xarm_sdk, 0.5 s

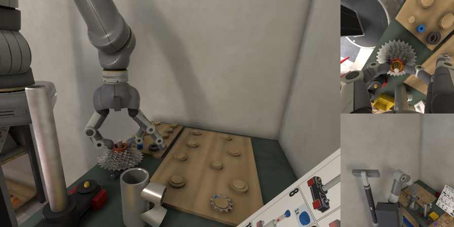R 340 -219 74, 1 0 -100, 98 -18 1, 32, tips 0 -30 158, 30 111 168, 0 25 160, -30 111 167. Camera 259 -678 320, 42 85 -31, 90 -44 4
arm.set_servo_cartesian([340.4, -218.5, 74.4, 179.2, -0.2, 79.4])
arm.set_gripper_position(177)
arm.move_thumb(0.0, -30.0, 158.0)
arm.move_index(30.3, 110.9, 168.2)
arm.move_middle(0.0, 25.1, 159.8)
arm.move_ring(-30.3, 110.9, 167.1)

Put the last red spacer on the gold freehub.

arm.set_servo_cartesian([340.6, -218.7, 74.1, 179.2, -0.2, 79.4])
arm.set_gripper_position(189)
arm.move_thumb(0.0, -32.0, 157.9)
arm.move_index(30.3, 111.9, 168.2)
arm.move_middle(0.0, 27.1, 159.9)
arm.move_ring(-30.3, 110.8, 167.2)
